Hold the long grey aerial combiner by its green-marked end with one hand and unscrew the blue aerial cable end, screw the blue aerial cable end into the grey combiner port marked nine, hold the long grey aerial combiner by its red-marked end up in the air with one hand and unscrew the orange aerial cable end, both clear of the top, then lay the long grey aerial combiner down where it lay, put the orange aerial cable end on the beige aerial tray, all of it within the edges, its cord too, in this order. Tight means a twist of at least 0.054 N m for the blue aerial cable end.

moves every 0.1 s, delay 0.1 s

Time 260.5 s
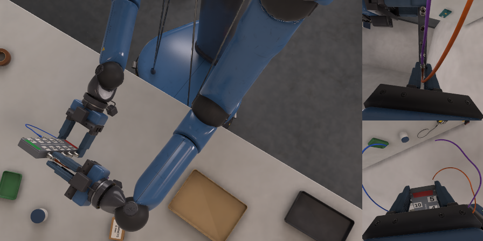C582 R424763269450521416582481446060e466752397 L426728261418518554446504416014e520737292

hold
L500499501484503511500
L500499501468507521500
L500499501463508524500
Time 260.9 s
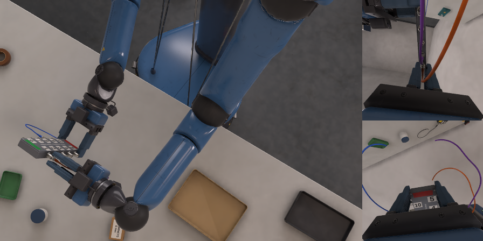C582 R424763269450521416582481446060e466752397 L426728261417518553445491417014e520737292

L500499500463508524500
L500500500463508524500
L500500500463508524500
L501499501463509525500
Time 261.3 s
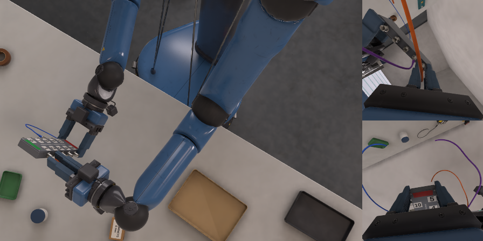C582 R424763269450521416582481446060e466752397 L425728261417518553451431447014e520737292

L501499501465508523486
L500500500479504514500
L500500501
L501499501499500500500
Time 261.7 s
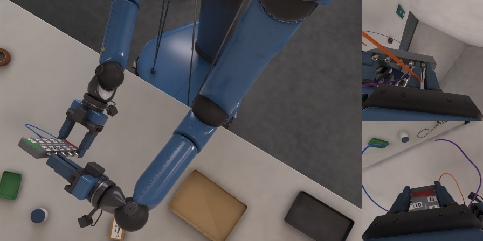C582 R424763269450521416582481446060e466752397 L425728261417518554474404491014e520737292

hold
hold
hold
hold
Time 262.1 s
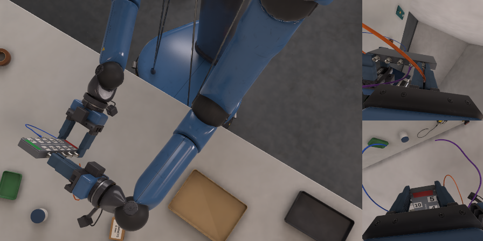C582 R424763269450520416582481447060e466752397 L426728262417518553474404492007e520737292

hold
hold
L500499500508499495500
L500499500516497490500
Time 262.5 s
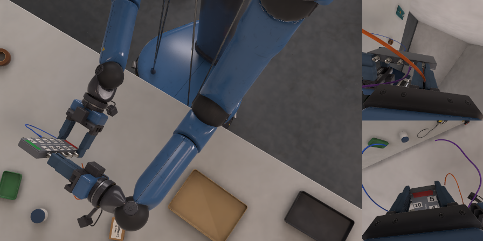C582 R424763269450521416582481447060e466752397 L426728262417518553474404492007e520737292

L500499500523495485500
L501499501530493480500
L501499501537492476500
L501500501542491473500
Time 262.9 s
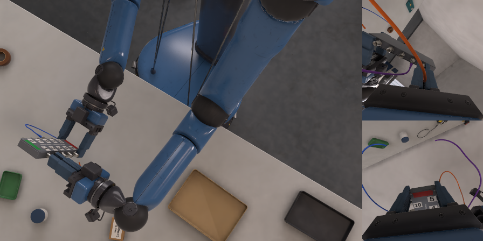C582 R424763268450521416582481446060e466752397 L425728261418518554458416465007e520737292

L500499500544490471500
L500499500544490471500
L500499500544490471500
L501499500545490471500
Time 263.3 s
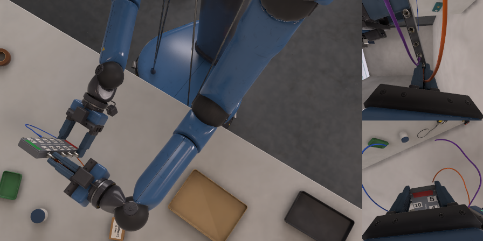C582 R424763269450521416582481446060e466752397 L425728262417518553444487418007e520737292

L501499501545490471500
L501499501545490471500
L500499500545491471500
L500500500544491471500
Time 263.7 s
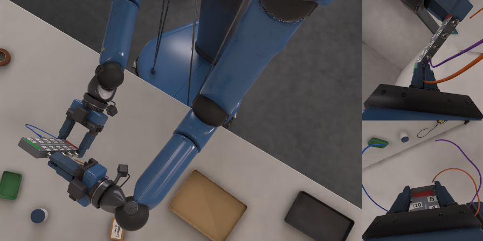C582 R424763269450520416582481447060e466752397 L426728262417518553464556425007e520737292

L500499500544490471500
L501499501545490471500
L501499501545490471500
L501499501544490471500
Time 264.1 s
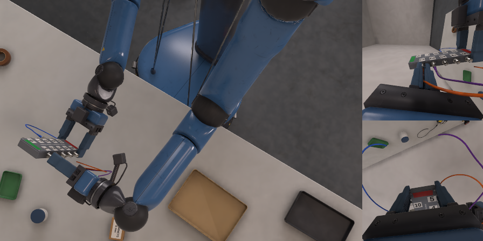C582 R424763268450521416582481447060e466752397 L425728261418519554509597480007e520737292

L500499500544490471500
L500500500545490471500
L500499500545490471500
L501499500544490471500
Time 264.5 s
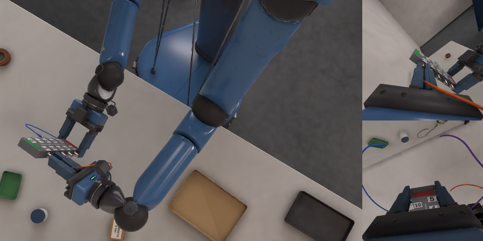C582 R424763269450521416582481446060e466752397 L425728261418519554551567554007e520736292

L501499501545490471500
L501499501545490471500
L500499501544490471500
L500499500544490471500
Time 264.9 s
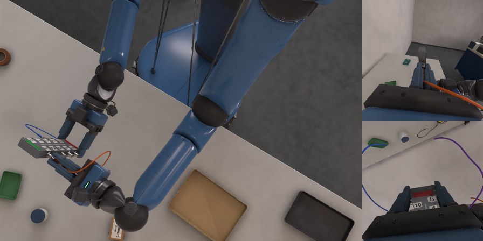C582 R424763269450520416582481447060e466752397 L426728261418518554555501584007e520737292

L500499500545490471500
L501499500541491473510
L501499500525494484507
L500499500509498495500
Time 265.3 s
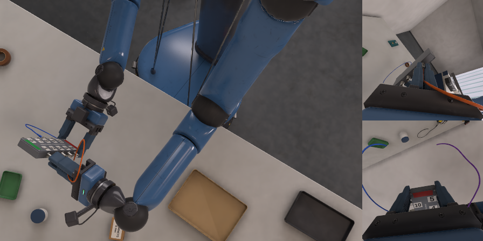C582 R424763269450520416582481446060e466752397 L426728261418518554522423560007e520736292

hold
L501500501496501502500
L501500501480504513500
L500500501463508525500
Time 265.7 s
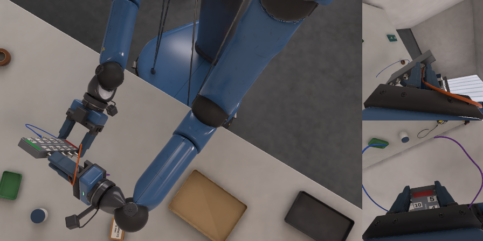C582 R424763269450521416582481446060e466752397 L426727261418518554519419555014e520736292

L500500501455510529500
L500499501453510530500
L501499500453510531500
L501500500454511531500
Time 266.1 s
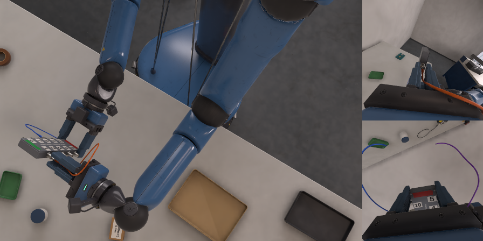C582 R424763269450521416582481446060e466752397 L426728261418518554548470583014e520737292

L500500500454511530500
L500499501453510530500
L500499501453510531500
L501500501454510530500
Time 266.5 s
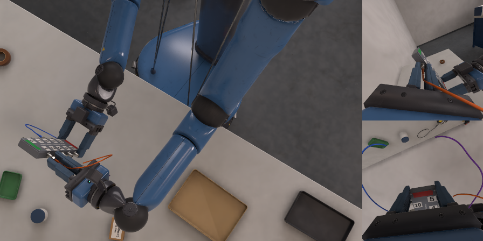C582 R424763269450521416582481446060e466752397 L426727261418519554552562558014e520737292

L501500500454510530500
L500500500454510530500
L500499500454510530500
L500499501453511531500
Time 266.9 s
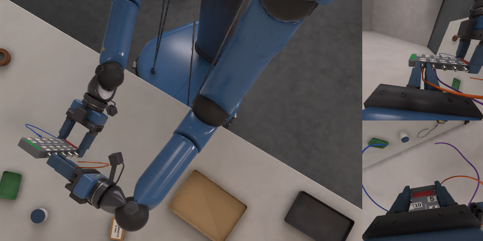C582 R424763269450521416582481446060e466752397 L426728261418518553522597501014e520737292

L500499501453511531500
L500499500454510530500
L501500500454510530500
L501500500454510530500
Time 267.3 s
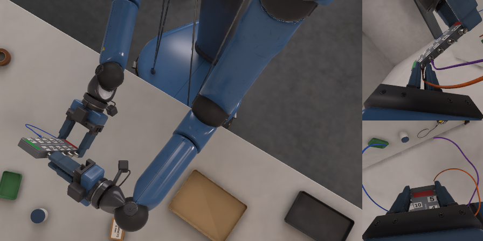C582 R424763269450521416582481446060e466752397 L425727261418518554474572436014e520737292

L501499501453510531500
L500499501453510531500
L500500501454510530500
L500499500454510530500
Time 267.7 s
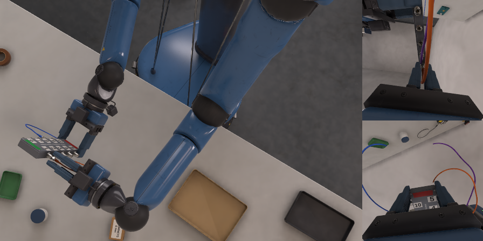C582 R424763269450521416582481446060e466752397 L426727261417518554444484419014e520737292

L500499500454510530500
L501499500457509528486
L501500501473506517500
L500500501491502506500
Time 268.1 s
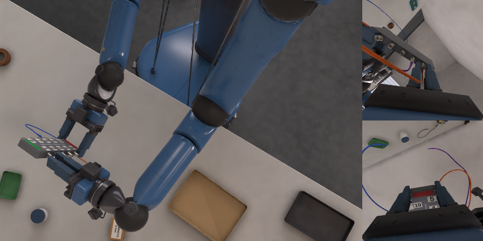C582 R424763269450521416582481446060e466752397 L426727261418518554458417463014e520737292

hold
hold
hold
hold
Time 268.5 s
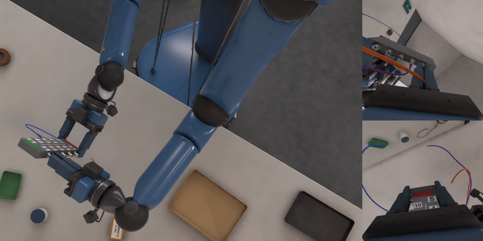C582 R424763269450521416582481446060e466752397 L425728261418518554462412471007e520737292

hold
hold
hold
hold
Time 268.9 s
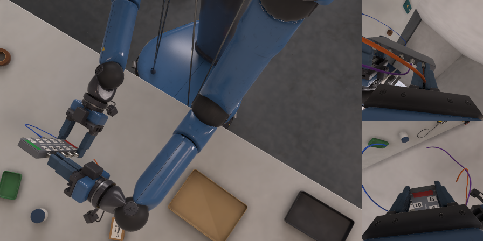C582 R424763269450521416582481446060e466752397 L425728261418518554462412471007e520737292

hold
hold
hold
L501499500520496487500
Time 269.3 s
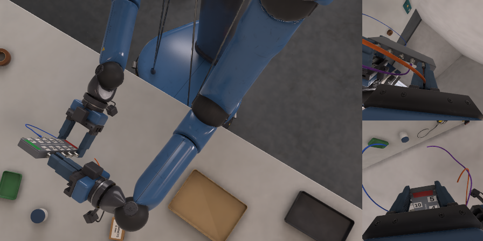C582 R424763269450521416582481446060e466752397 L425728261418518554462412470007e520737292

L501499500540491474500
L501499500545490470500
L500499501546490470500
L500499501546490470500
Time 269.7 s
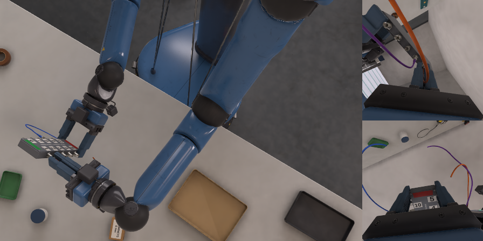C582 R424763268450521416582481447060e466752397 L426727261417518554445452432007e520737292

L501500500546490470500
L501500500546490470500
L500499500546490470500
L500499501547490469500
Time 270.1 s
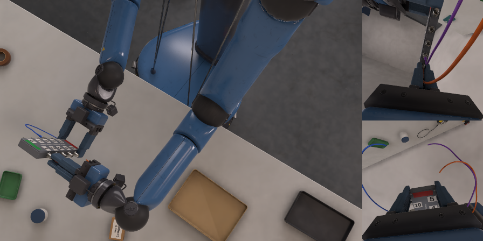C582 R424763269450521416582482447060e466752397 L426728261417518553454534418007e520737292

L501499501547490470500
L501500501546490470500
L501499500546490470500
L500499500546490469500
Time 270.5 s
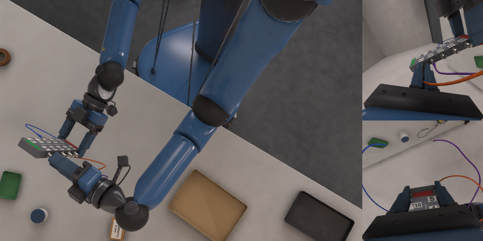C582 R424763269450520416582482447060e466752397 L426728261418518554496593462007e520737292

L500499500546490470500
L501499501547490470500
L501499501547490470500
L501500501546490470500
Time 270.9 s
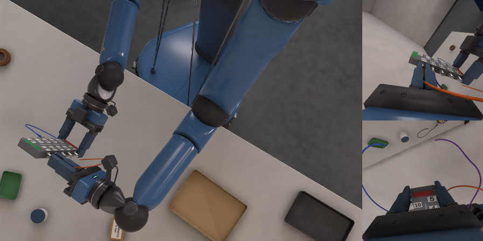C582 R424763269450520416582481447060e466752397 L426727261418518554541585534007e520736292

L501499500546490470500
L500499500546490469500
L500499500546490469500
L500499501546489470500
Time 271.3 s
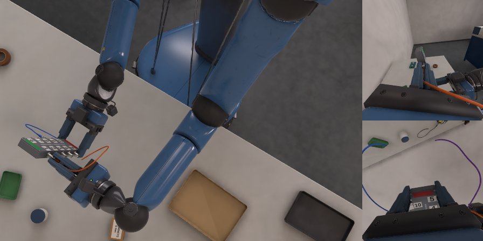C582 R424763269450521416582481446060e466752397 L426728261418518554557516581007e520736292

L501499501547489470500
L501499501547490470500
L501499500543491472510
L500499500526494482507
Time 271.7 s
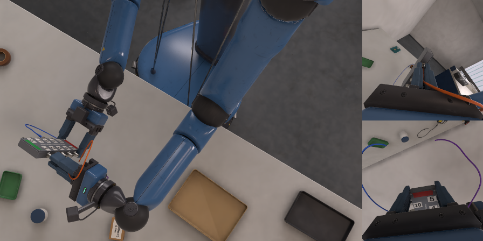C582 R424763269450520416582481446060e466752397 L426728261418518554532436570007e520737292

L500499500509498494500
hold
hold
hold
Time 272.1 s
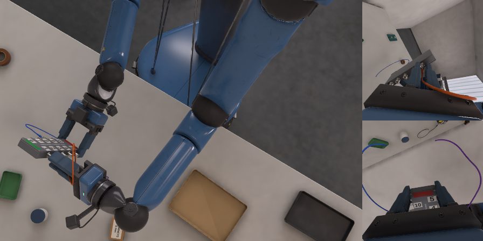C582 R424763269450521416582481446060e466752397 L426727261418518554517417553015e520736292

L501500501496501502500
L501500501480504513500
L500500501463508525500
L500500500455510530500
